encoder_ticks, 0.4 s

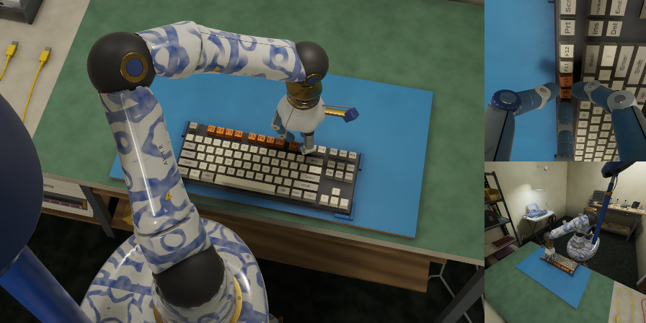R joints -41 42 -76 121 50 59 147, 420 -116 930, 0 0 -100, -88 48 0, 17, tips 0 -17 146, 14 8 147, -15 8 147. Torso joints 524. Base. Camera -254 -189 2132, 44 13 -89, 22 -97 -3
1581,2531,1180,3420,2614,2722,3720,17,0,-17,146,14,8,147,-15,8,147,524,0,0,2048

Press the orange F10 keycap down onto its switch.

1603,2534,1189,3415,2617,2720,3706,2,0,-8,147,7,4,147,-8,4,147,524,0,0,2048
